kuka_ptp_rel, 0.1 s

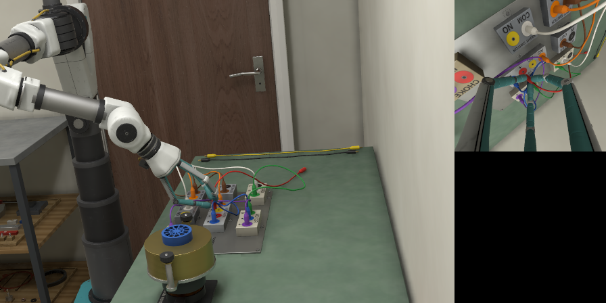R joints 94 110 -123 121 80 -27 -13, 418 -526 72, 59 22 -78, 72 30 63, 10, tips 0 -15 199, 9 3 198, -8 5 198. Torso joints 459. Base. Camera 516 -1955 664, -3 95 -31, 99 0 -11

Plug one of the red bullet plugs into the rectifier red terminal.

PTP_REL {A1 0.58, A2 -0.26, A3 0.11, A4 -1.81, A5 7.41, A6 0.00, A7 -5.70}
GRIP(0.0)
